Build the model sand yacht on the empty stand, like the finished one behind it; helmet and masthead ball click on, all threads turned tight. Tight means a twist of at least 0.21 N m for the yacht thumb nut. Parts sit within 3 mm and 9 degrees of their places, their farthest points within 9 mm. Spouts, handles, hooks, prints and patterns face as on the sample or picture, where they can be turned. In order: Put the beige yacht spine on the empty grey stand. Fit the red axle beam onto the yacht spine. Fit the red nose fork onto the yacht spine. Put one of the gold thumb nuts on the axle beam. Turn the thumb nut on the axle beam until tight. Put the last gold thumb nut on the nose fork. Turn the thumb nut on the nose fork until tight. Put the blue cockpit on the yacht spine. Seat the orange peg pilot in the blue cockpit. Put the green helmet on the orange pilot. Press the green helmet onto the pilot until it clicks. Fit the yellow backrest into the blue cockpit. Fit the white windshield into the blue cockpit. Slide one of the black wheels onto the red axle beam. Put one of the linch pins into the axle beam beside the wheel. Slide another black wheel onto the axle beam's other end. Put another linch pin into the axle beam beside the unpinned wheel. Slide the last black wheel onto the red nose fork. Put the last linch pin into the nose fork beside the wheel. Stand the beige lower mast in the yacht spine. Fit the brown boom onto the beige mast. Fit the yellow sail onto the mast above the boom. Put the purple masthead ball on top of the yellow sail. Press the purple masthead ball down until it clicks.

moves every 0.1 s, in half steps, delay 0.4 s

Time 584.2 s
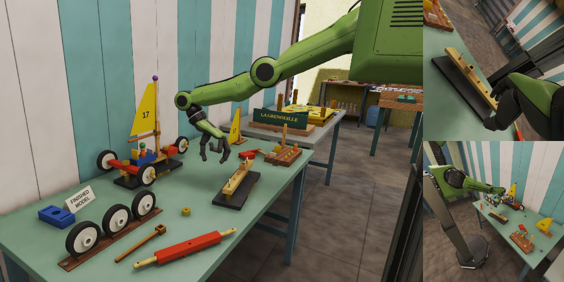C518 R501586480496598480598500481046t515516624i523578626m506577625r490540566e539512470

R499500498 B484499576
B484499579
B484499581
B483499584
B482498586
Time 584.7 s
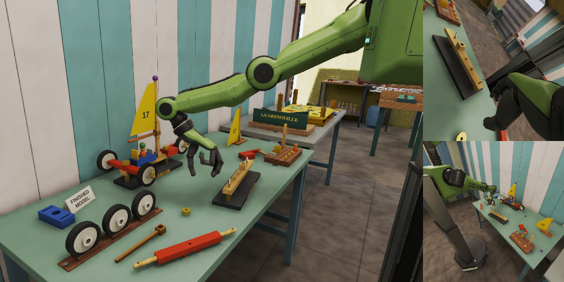C518 R493586447502598480600500507046t515516624i523578626m506577625r490540566e532511449

B482498588
B482498587
B482498586
B482498586
B482498586
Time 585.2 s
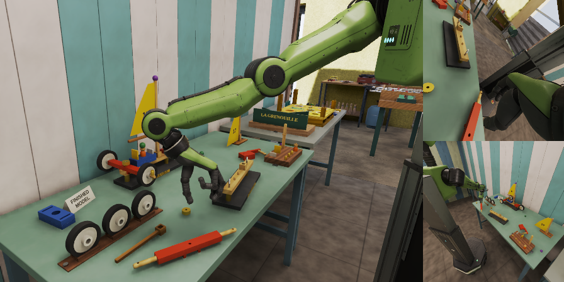C518 R495587407508598481593500537046t515516624i523578626m506577625r490540566e531511422

B483498585
B483498584
B483498582
B484498578
B484498576
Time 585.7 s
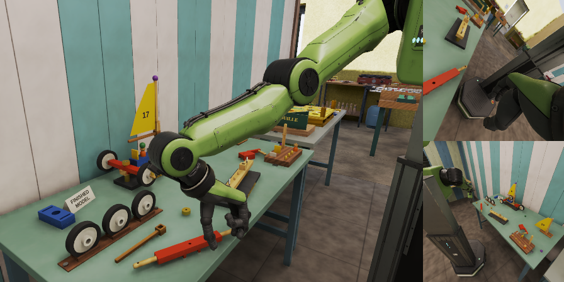C518 R509586368513598485576500565046t515516624i523578626m506577625r490540566e540511394

B485498573
B486498569
B487498566
B488499561
B489499556
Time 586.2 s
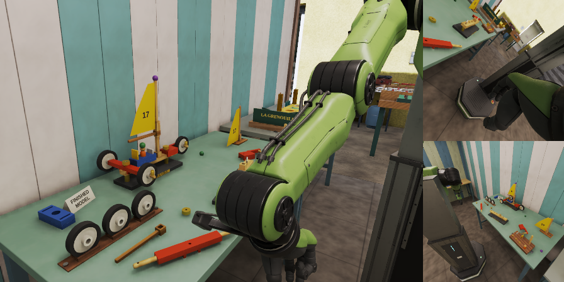C518 R533586338517598489554500584046t515516624i523578626m506577625r490540566e555511371

R499500502 B490499551
B490499547
B492499541
R499500502 B493499535
B495499530
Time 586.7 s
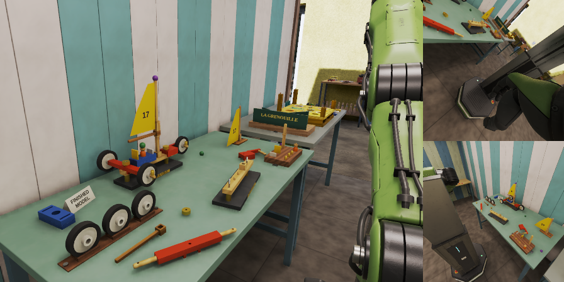C518 R558586320519598494532500595046t515516624i523578626m506577625r490540566e571511357

B496499523
B497499517
R497500500 B498499512
hold
hold
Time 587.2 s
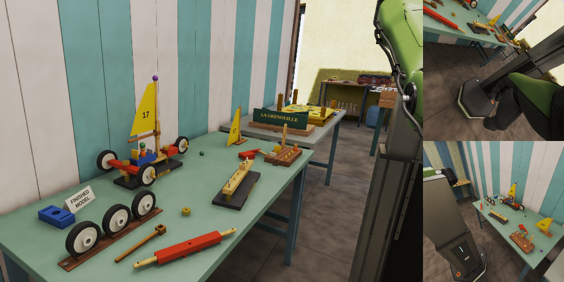C518 R575586312520598496518500598046t515516624i523578626m506577625r490540566e582512351

R500500500
hold
hold
R487510507499500499500t500499500i500501500m500501500 B500500500
R470520515497500500500
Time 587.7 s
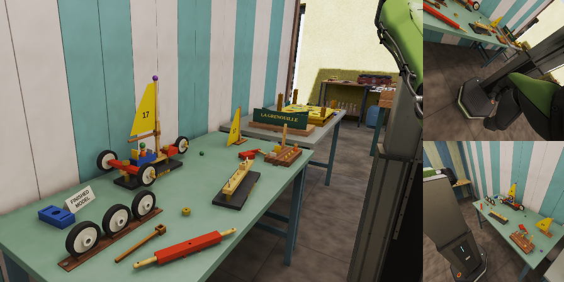C518 R579586311520598497515500599046t515516624i523578626m506577625r490540566e585511350

R450532527496500499500
R440540534494500500500
R429546545494498500500
R423544551493498501500
R421542556493496501500
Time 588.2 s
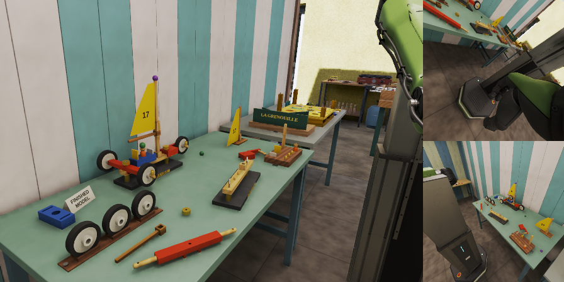C518 R576588312521598496515501599047t515516624i523578626m506578625r490540566e584514351

R422540561494496503500
R422536563494494506500
R423534568494494506500
R426528570497492506500
R426524573497492506500
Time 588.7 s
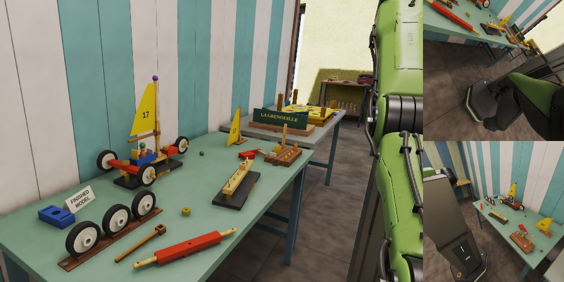C518 R558600324521597491513506599048t515515624i523578626m506578625r490540566e575524362

R428520575497490508500
R429516576497488508500
R429512579500486508500
R429508582500486508500
R432502582501484510500
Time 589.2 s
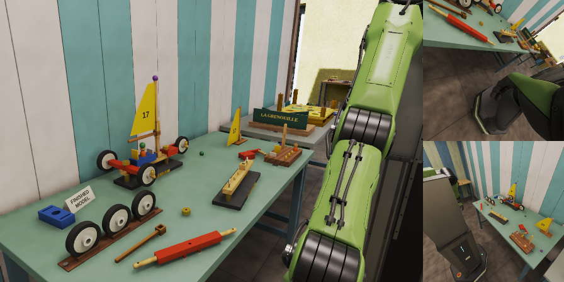C518 R537608341517598489506510599048t515515624i523578626m506578625r490540566e567533377

R433498583503482508500
R435492582504480510500
R435488582504478510500
R436484580507476510500
R438480582507474510500
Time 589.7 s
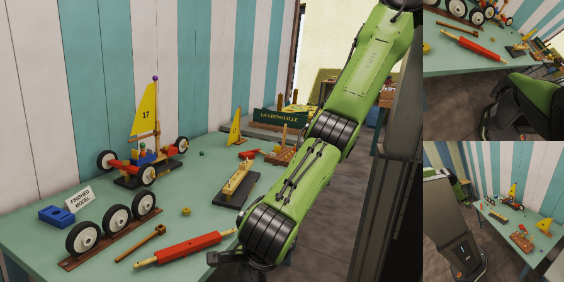C518 R518611362510599490493511599048t515515624i523578626m506578625r490540566e561539395

R439474580510472510500
R442472578510470510500
R449476568510472507500
R460482556508476506500
R473492538507482504500
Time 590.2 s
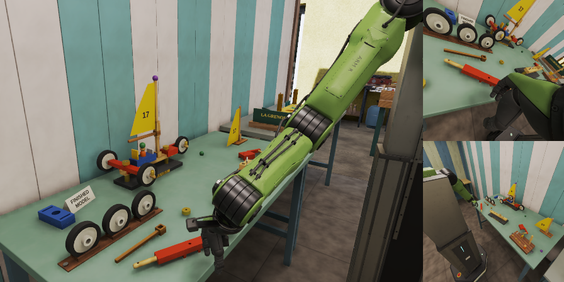C518 R501608383503600496471505596048t515515624i523578626m506578625r490540566e555540414

R484502524503488503500
R493506513501494501500
hold
hold
hold
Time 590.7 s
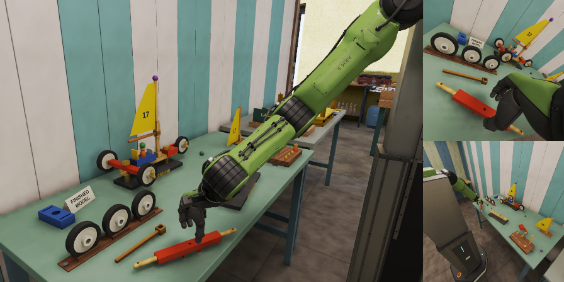C518 R488603400497600504450495586048t515515624i523578626m506578625r490540566e551537429

R500512500499500499500
R499526501497500497500
R497538500496500496500
R500542500494500497500
R500538500494500497500
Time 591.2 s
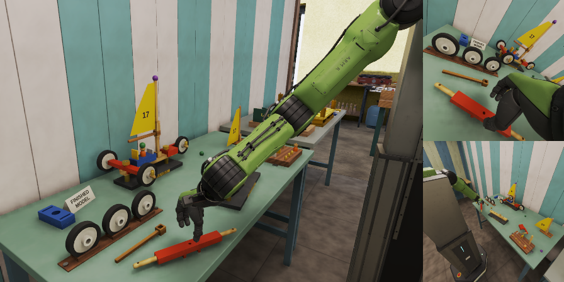C518 R487604401497600504448494585048t515515624i523578626m506578625r490540566e551537431

R500526500
R500512500
hold
hold
Rt500504500i500495500m500496500
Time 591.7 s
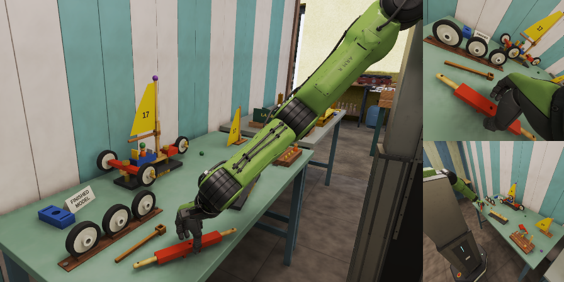C518 R487613401500600501447499585048t515515624i523578626m506578625r490540566e552538427

R500500500t500505500m500495500
Rt500505500i500495500m500495500
Rt500504500i500495500m500495500
Rt500504500m500496500
Rt500502500i500498500m500498500
Rt501511498i500494499m500494499r500500498
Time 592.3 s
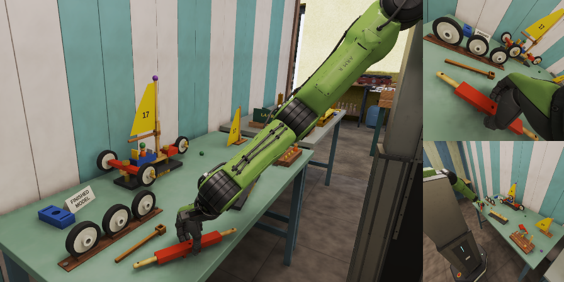C518 R487614402500600500447500585040t515519624i523574626m506574625r490540566e552538426

Rt500503499i500498499m500498499r499500500
Rt500509498i500495499m500495498r500500498
Rt501516496i499491498m499492497r500500497
Rt502527490i498486496m499487495
Rr500500497
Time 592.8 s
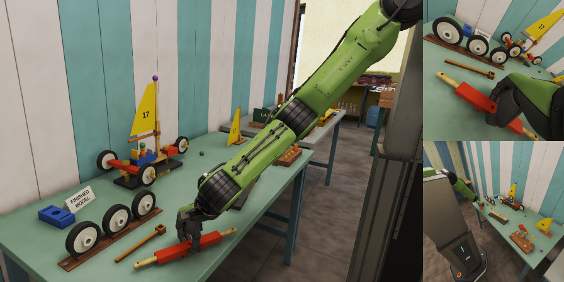C518 R487614402500600500447500585026t516527624i524568625m506568625r490540565e552538426

Rt503527490i498485495m500486495r500500497
hold
Rr500501497
Rr500501497
hold
